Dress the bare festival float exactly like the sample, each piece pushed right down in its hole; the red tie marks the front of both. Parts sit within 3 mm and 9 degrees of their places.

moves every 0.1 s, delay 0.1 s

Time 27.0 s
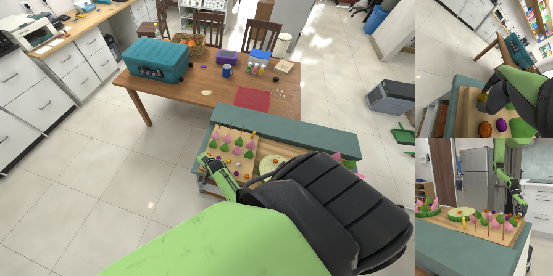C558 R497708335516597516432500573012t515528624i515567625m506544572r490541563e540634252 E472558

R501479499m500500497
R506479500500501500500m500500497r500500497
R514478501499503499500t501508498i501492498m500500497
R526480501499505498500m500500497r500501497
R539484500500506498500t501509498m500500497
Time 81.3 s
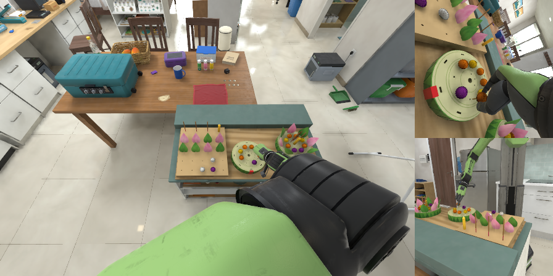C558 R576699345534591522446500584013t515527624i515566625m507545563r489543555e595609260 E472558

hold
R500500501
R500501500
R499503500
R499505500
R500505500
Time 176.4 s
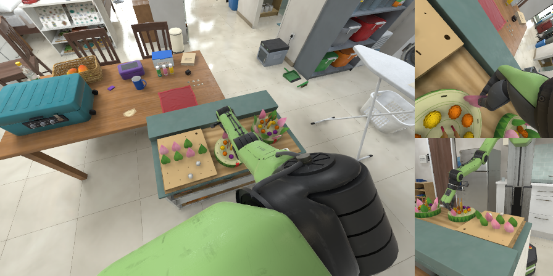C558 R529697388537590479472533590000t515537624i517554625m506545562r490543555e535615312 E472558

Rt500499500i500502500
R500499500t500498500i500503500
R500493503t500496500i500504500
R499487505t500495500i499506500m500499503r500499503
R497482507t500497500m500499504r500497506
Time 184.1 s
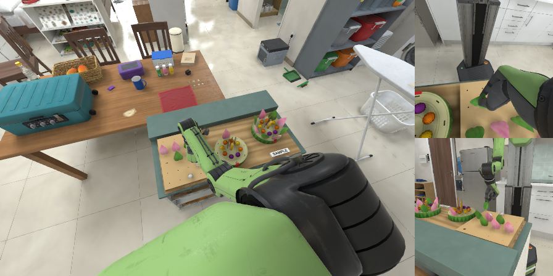C558 R493687336535591524478533408000t515537624i516553626m507545562r490542556e513626288 E472558

hold
R500500501 B500500495
B500500481
B500500463
R501500500 B500500447
B500500438
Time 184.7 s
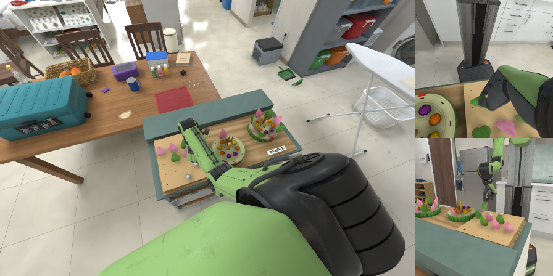C558 R493687336535590524478533408000t515537624i516553626m507545562r490542556e513626288 E472558

B500500437
R500500499 B500500444
B500500459
B500500478
hold
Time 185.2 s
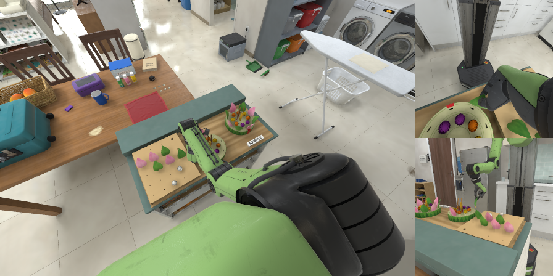C558 R493687336535591524478533408000t515537624i516553626m507545562r490542556e513626288 E472558

hold
R499500501
hold
R500499500
hold
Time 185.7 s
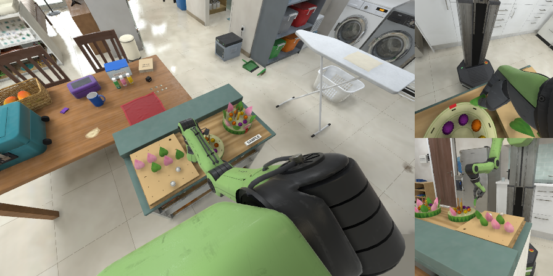C558 R493687336535591524478533408000t515537624i516553626m507545562r490542556e513626288 E472558

hold
R499505497503504500500
R499509496506508501500
R499508496
hold
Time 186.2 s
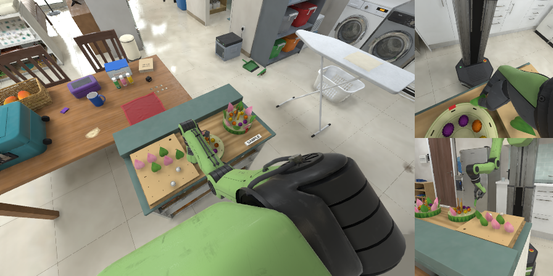C558 R493688335536590526473537411000t515537624i516553626m507545562r490542556e514627286 E472558

hold
R500500500500501500500
R500500500
R500500500500500500500
hold
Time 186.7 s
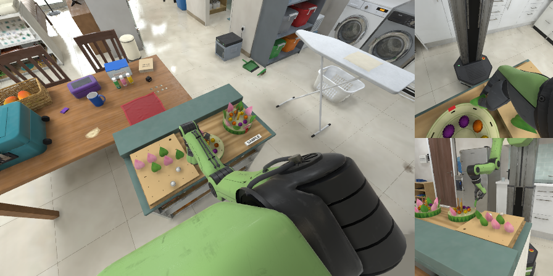C558 R492689335536589527470538412000t515537624i516553626m507545562r490542556e514627285 E472558

R501500502
R503501504
R504501505501500499500
R503501505
R503501505
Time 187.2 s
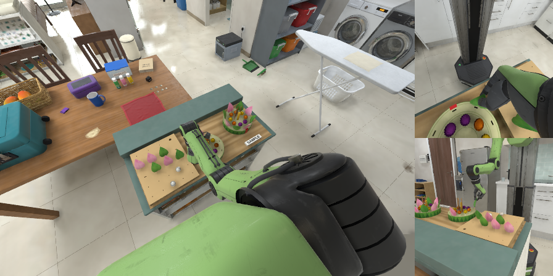C558 R493689336537589527471539412000t515537624i516553626m507545562r490542556e514627286 E472558

R503501504
R502502502
R500503500
R500503500500500500500
R500503500
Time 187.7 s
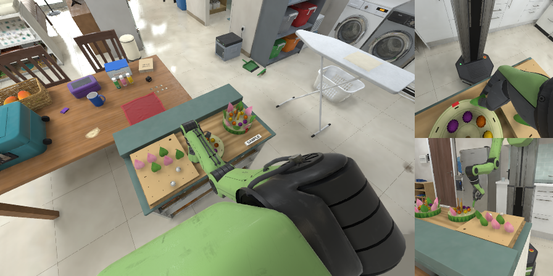C558 R494690338537589528471539413000t515537624i516553626m507545562r490542556e515627287 E472558

R500504500
R500505499t503511496r500501500
R500504500
R500504500
R500505500
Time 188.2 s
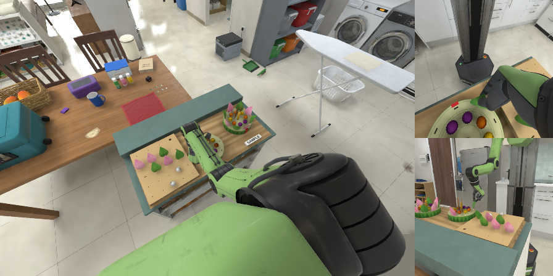C558 R494693338537589528472539413000t515537624i516553626m507545562r490543556e515626288 E472558

R500506499
R499506500
R499506500
R500506500
R500505500
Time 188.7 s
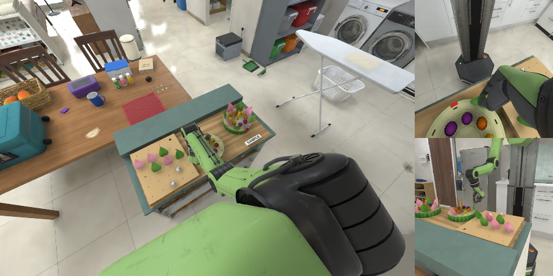C558 R494695338537589528472539413000t515537624i516553626m507545562r490543556e514626288 E472558

R500505500
hold
R500500500
hold
hold
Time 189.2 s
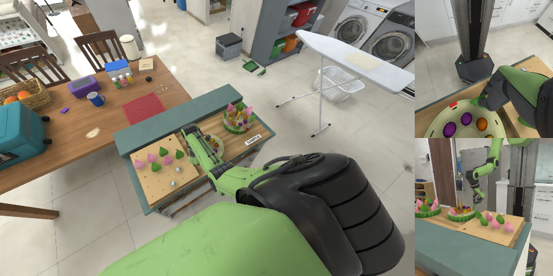C558 R494697338537589528472539413000t515537624i516553626m507545562r490543556e514626289 E472558

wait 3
Rt502511497i502490496
Rt501505499i501496499
Rt500499500i500501500
Rt500498500i499502500
Rt500497500i499503500
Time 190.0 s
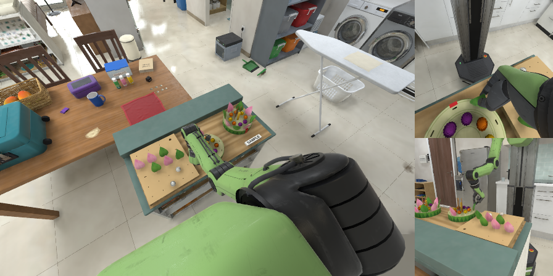C558 R494697338537589528472539413000t515535624i517554626m507545562r490543556e514626289 E472558

Rt500496500i499504500
Rt500494500i499508500m500500502r500499503
Rt500497500m500499507r500498506
Rt500499500m500499505r500497507
Rt500501500m500499507r500498506
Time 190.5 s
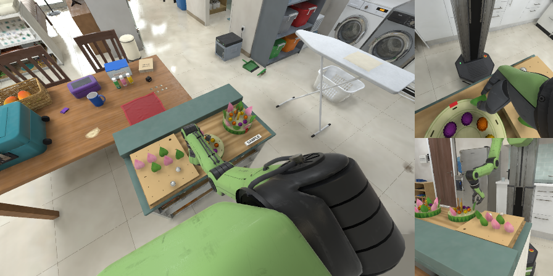C558 R494697338537589528472539413008t515530624i515562626m507544567r490542560e514626289 E472558

Rm500500505r500499504
Rm499500505
R500499500
R499494498r500500501
R499488495m500500501
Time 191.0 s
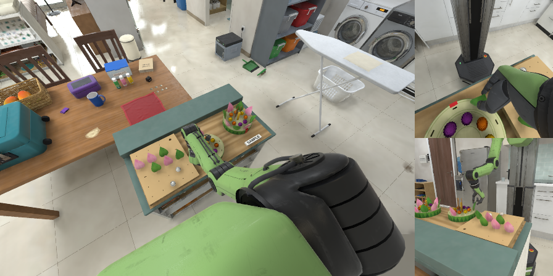C558 R494697338537589528472539413008t515531624i515563626m506543573r490540565e514626289 E472558

R498484493
R498482492500501501500
R492484497502507500500
R485487505505516499500
R476491513508527498500
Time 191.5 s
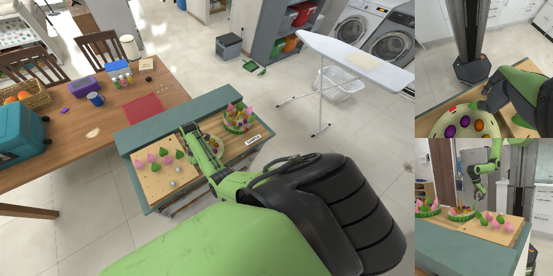C558 R492689336538588527465541415008t515531624i515563626m506543574r490540566e514628285 E472558

R470495516510536498500
R468498516511542498500
R470500516511545499500
R472500515510546501500
R474499515509546502500
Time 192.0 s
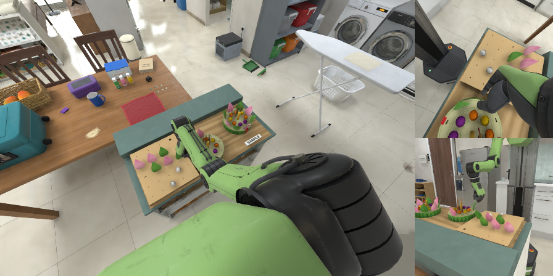C558 R478687343555583509424554464008t515531624i515563626m506543574r490540566e507623291 E472558

R475499515508546504500
R476499515508546506500
R477501514506546507500
R477501515505546509500
R476503516504544510500
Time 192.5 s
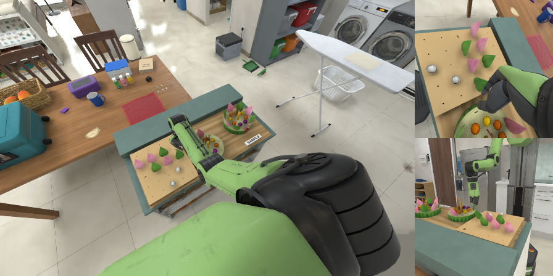C558 R465687350542588478421547538008t515531624i515563626m506543574r490540566e505620294 E472558

R476506515503540511500
R480509512502532510500
R487511508501522508500
R493508504501512504500
R498504501500505502500
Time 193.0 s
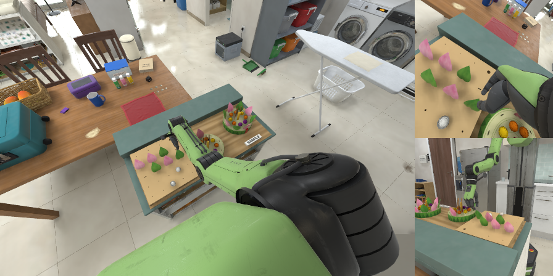C558 R455691355511593465448535578008t515531624i515563626m506543574r490540566e504619296 E472558

hold
hold
R501505498t500499500i500501499
R502510496
R503514495i500501500
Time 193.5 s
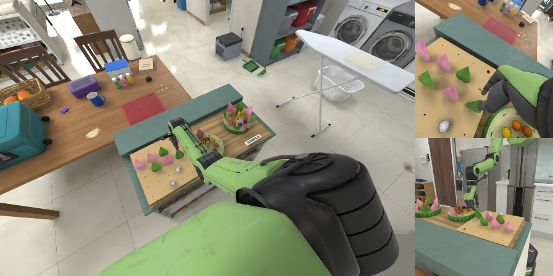C558 R454693355509593465450534579008t515530624i515563625m506543574r490540566e503619296 E472558

R504515495501500500500
R504514495
R503512496
R501507498
hold
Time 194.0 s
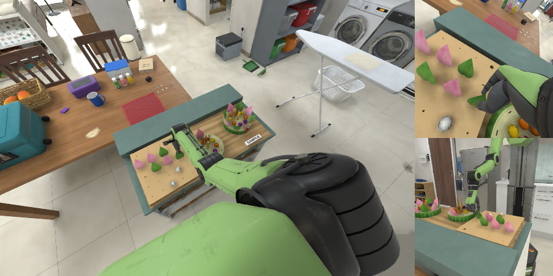C558 R456699353509594466450534580009t515530624i515564626m506543574r490540566e504619295 E472558

R500500500
hold
Rt500504500i500495500
Rt500505500
Rt500505500i500494500
Rt500504500i501494500
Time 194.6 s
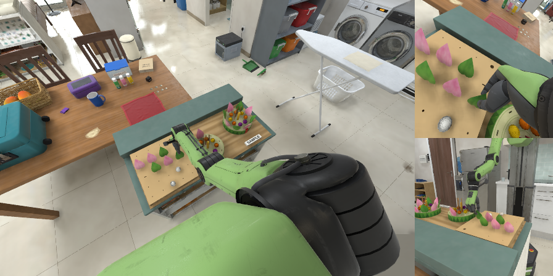C558 R456700353509594466450534580003t515533624i515560626m506543574r490540566e504619295 E472558

Rt500504500i501494500
Rt500504500i501494500
Rt500501500
Rt501505498i501494497m500500499r500500499
Rt501510496i501490495m500500497r500500497
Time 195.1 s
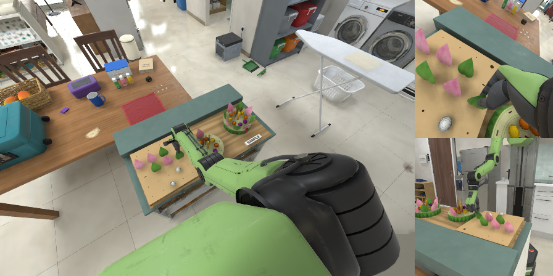C558 R456700353509594466450534580000t515536625i516555626m506543574r490540566e504619295 E472558

Rt502513495i502489495
R500499500t501512496m500500497r500500497
R500492500m500500497r500500497
R500485500m500500497
R500480500m500500497r500500497
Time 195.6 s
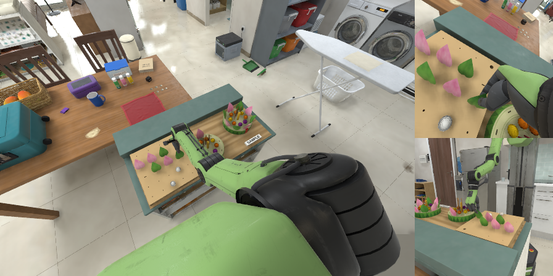C558 R456698353509594466450534580000t515537624i517554625m506544570r490540561e505620294 E472558

R500477500
R502470500m500500497r500501497
R506466501
R514468502500501499500m500500497r500501498
R524476502501502497500
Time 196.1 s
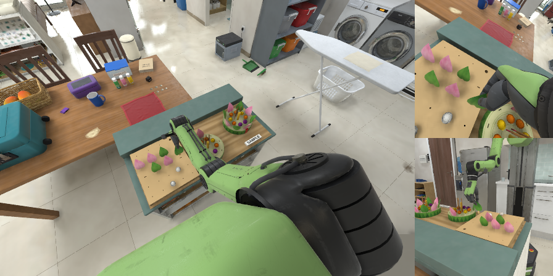C558 R458683353508594466450533580000t515537624i517554625m506544566r490541558e507623290 E472558

R535487504502502496500
R544496505502503494500m500501498r500501499
R551500506503503493500
R553501507503504492500
R552501509502511493500
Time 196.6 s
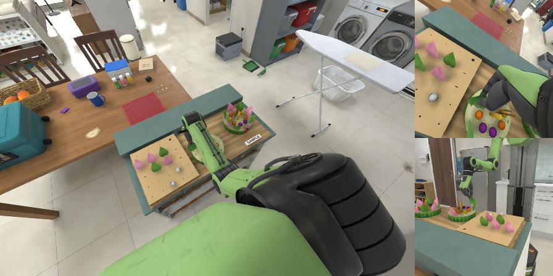C558 R476679355514594469456534583000t515537624i517554625m506545563r490542556e518627287 E472558

R550501511500521495500
R546501513498533498500
R542501512497542500500
R539500510498546501500
R537499507500547501500
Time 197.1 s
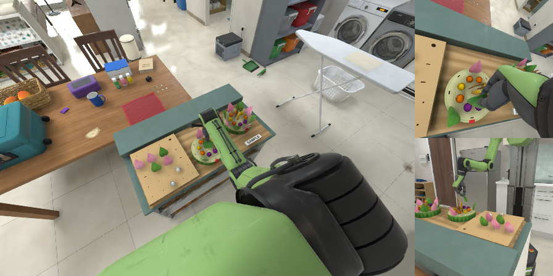C558 R502679361502593463506537593000t515537624i517554625m506545563r490542556e532628290 E472558

R536499504502547501500
R535498500503547501500
R534499496504547500500t502511497r500501500
R532499494505547500500
R530503493505547500500
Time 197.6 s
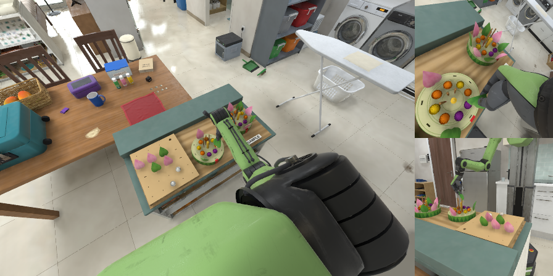C558 R518679362473594478573535559000t515537624i517554625m506545563r490543556e544627290 E472558

R527507491506547500500
R522514490506545500500
R515520490505540501500
R508521491504532501500
R503518494503523501500
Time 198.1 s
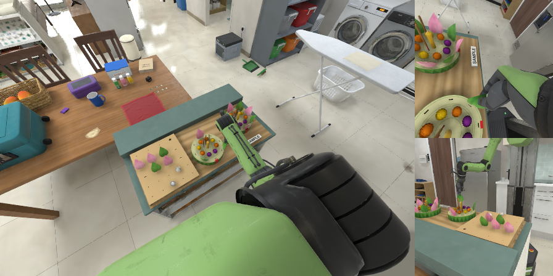C558 R529686358468594511594533494000t515537624i517554625m506545563r490543556e549628286 E472558

R501510497501513500500
hold
R500500500
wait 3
R499499500
hold
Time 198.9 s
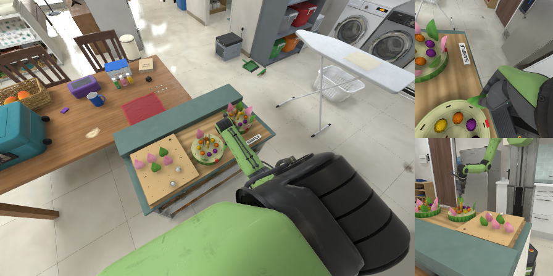C558 R530689357470594518592533479000t515537624i517554625m506545563r490543556e548629286 E472558

hold
R499500500
Rt503511496
hold
R499500501500501500500
R497501502499501500500
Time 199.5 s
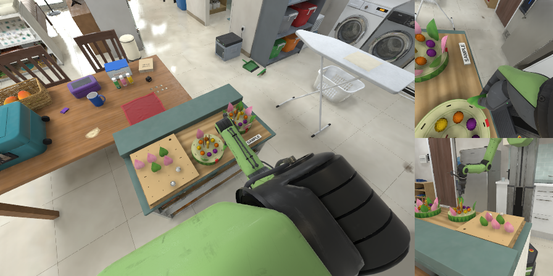C558 R529689357470594518592534479000t516537624i517554625m506545563r490543556e548629286 E472558

R495501502498502500500
R494501502498502500500
R494501502498502500500
R496502502
hold
